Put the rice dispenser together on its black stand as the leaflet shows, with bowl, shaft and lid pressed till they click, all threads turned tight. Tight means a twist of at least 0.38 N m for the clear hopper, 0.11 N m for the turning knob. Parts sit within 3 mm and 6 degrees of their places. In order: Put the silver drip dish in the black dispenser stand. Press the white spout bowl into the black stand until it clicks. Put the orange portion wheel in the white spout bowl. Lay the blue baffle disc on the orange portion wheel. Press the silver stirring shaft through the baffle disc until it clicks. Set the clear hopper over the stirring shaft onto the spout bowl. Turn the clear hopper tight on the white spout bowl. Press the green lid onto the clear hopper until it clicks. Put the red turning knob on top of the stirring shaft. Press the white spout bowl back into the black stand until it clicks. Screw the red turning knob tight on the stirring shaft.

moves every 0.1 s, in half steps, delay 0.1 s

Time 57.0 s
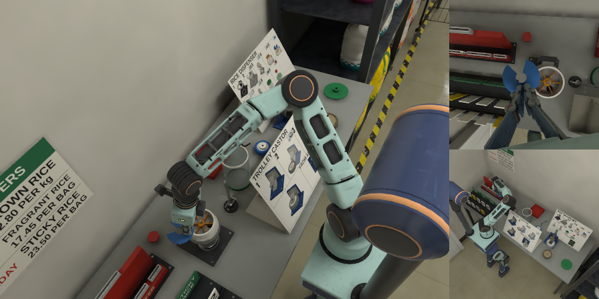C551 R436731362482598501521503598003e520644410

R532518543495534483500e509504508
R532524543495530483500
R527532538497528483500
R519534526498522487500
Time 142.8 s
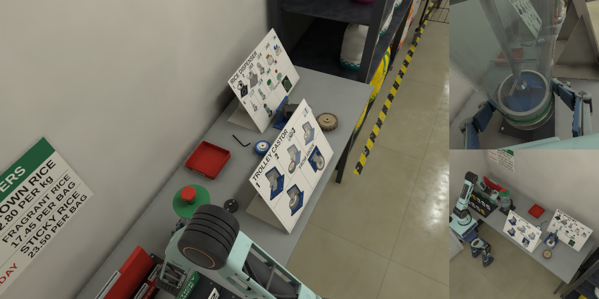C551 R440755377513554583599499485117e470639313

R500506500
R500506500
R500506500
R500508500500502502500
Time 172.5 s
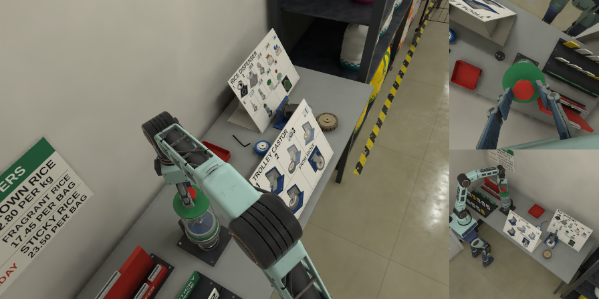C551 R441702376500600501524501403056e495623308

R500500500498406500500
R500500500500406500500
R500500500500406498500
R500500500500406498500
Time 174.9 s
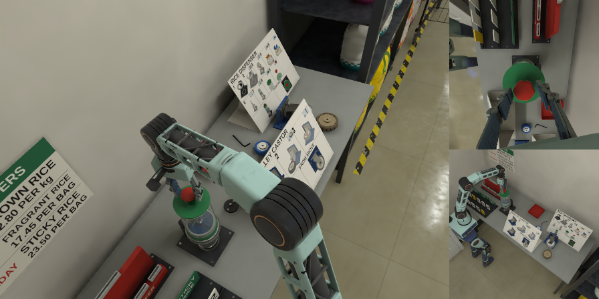C551 R441702376500600503403500524056e504623315

R500500500500520500500
hold
hold
R500500500498500498500
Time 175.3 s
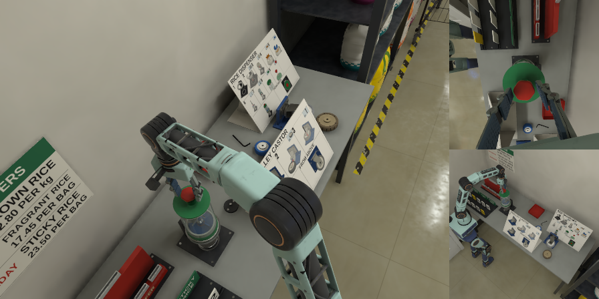C551 R441702376501600503405500532056e504623315

R500500502
R500500502498500500500
hold
R502500500
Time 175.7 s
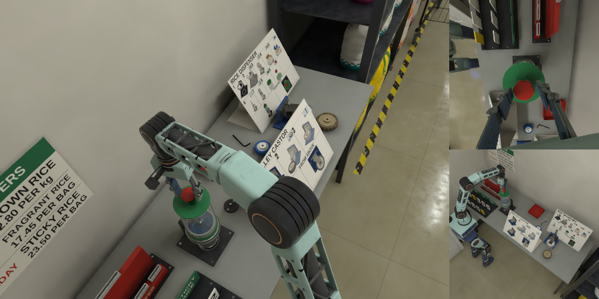C551 R441702377502600502405501532056e503623316

R500500500500500500485
hold
hold
hold
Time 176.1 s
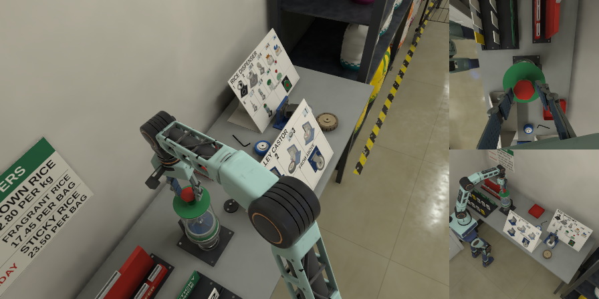C551 R441702377501600501405501532049e503623316

hold
hold
R500500500500500500496
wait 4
R500500500500506500500
R500500500500518500500
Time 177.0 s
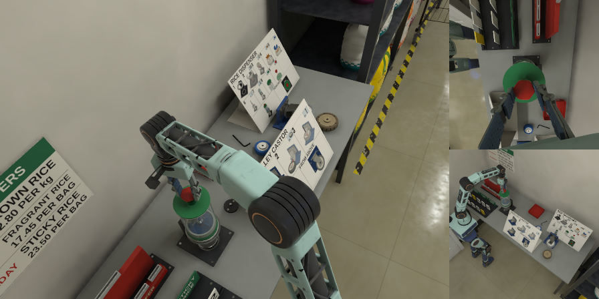C551 R441702377501600501405501532044e503623316

R500500500500536500500
R500500500500552500500
R500500500500564500500
R500500500502578500500
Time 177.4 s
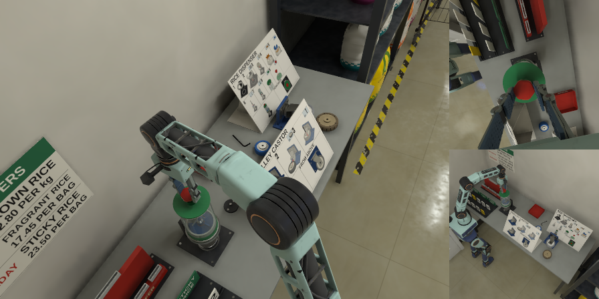C551 R441702377502600501419501559044e503623315

R500500500502586500500
R500500500502588500500
R500500502502590500500
R500500502502590500500
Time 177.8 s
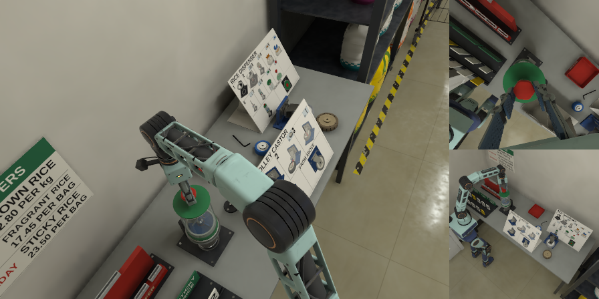C551 R441702377502600501471500596044e501623314

R500500502502588500500
R500500502502588500500
R500500502502590500500
R500500502502590500500
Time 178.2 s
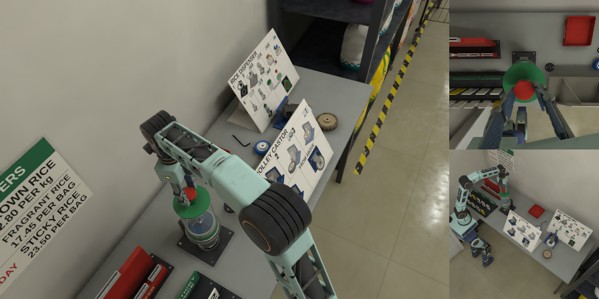C551 R441702377502600500537499593044e499623313

R500500502500590500500
R500500502500588500500
R500500502500588500500
R500500502500588500500
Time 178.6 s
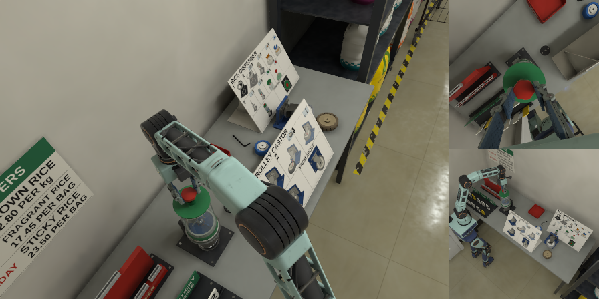C551 R441702376501600499587499550044e498623312

R500500502502588500500
R500500500502590500500
R500500500502590500500
R500500502500590500500
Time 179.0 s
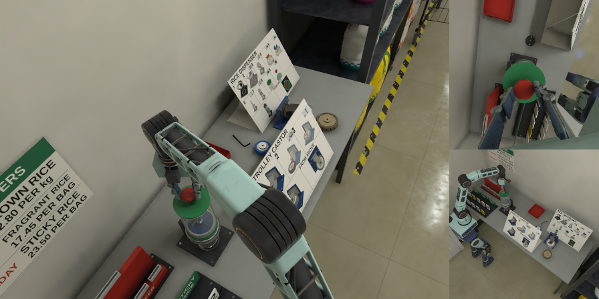C551 R441702376500600500599500485044e497623310

R500500502500588500500
R500500500502588500500
R500500500502588500500
R500500502502590500500
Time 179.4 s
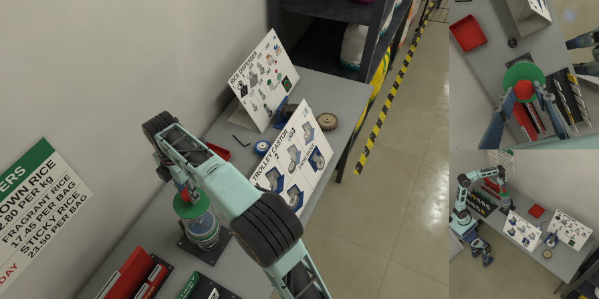C551 R441702376500600500569500427044e495623308

R500500502502574500500
R500500500502550500500
R500500500502532500500
R500500500500526500500
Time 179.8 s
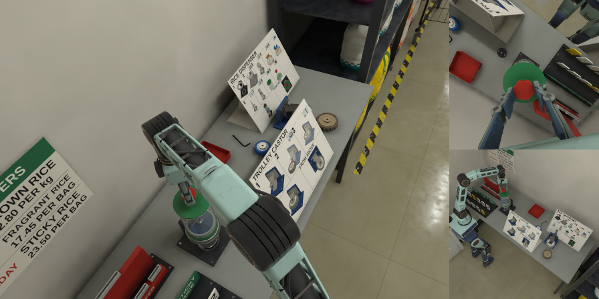C551 R441702376500600501527501404044e494623307

R500500500500526498500
R500500500500526498500
R500500500500522500500
hold
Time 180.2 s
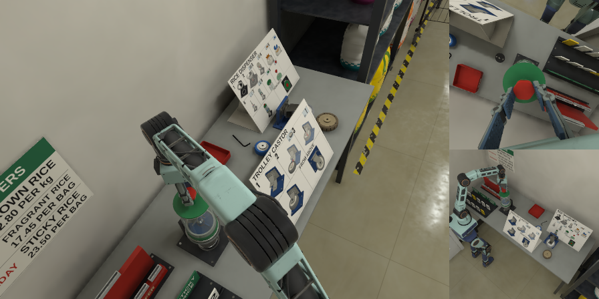C551 R441702376501600501509501400044e493623307

hold
R500500500500500500522
hold
hold
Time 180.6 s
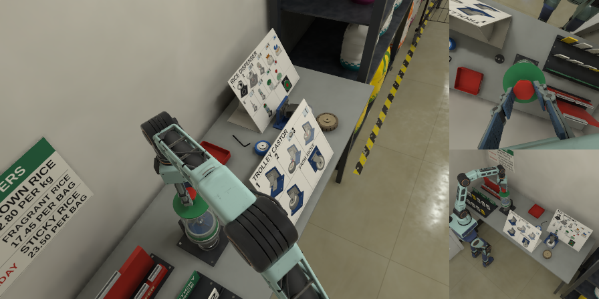C551 R441702376501600501506501400050e493623307

hold
R500496500
R500482500
R502466500
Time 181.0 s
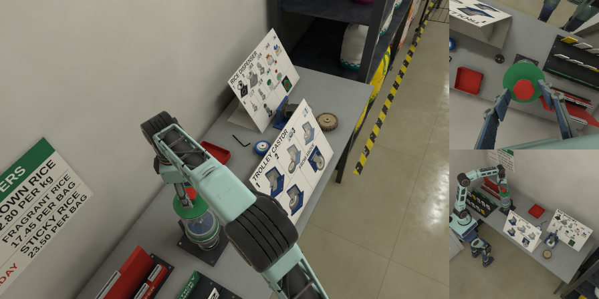C551 R441702376501600501506501400066e493623307

R505454497
R508450491
R519454477
R532460464
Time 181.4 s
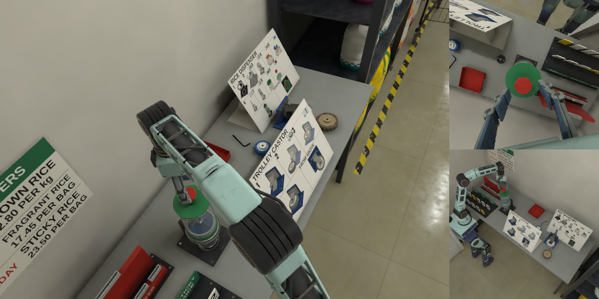C551 R443692375500600501506501400066e495622306

R540466455
R540472455
R530480463
R522486474
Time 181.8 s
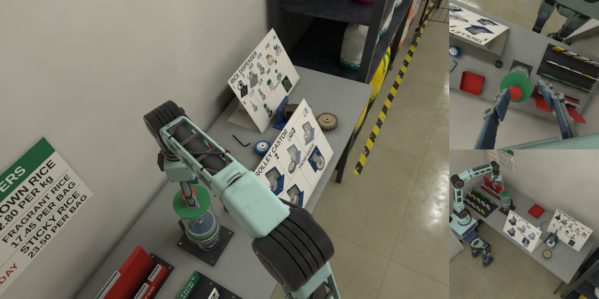C551 R451685366500600501506501400066e504618298

R511492488
R503498496
hold
R500500500
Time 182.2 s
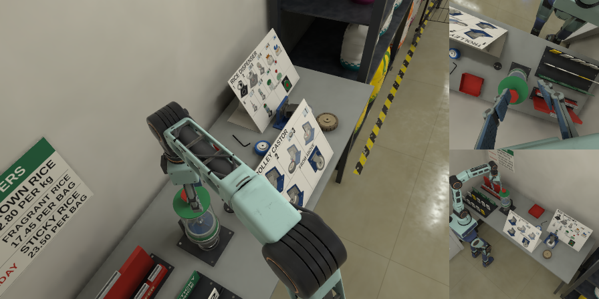C551 R453684363500600501506501400066e508617295

hold
hold
hold
hold
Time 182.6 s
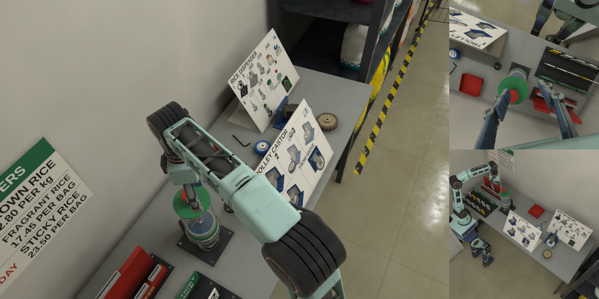C551 R453683363500600501506501400066e508617295

hold
hold
hold
hold
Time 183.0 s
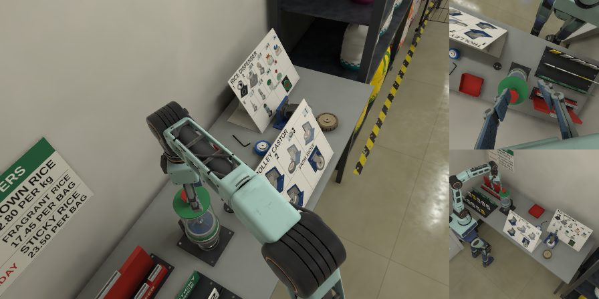C551 R453683363500600501506501400066e508617295

done
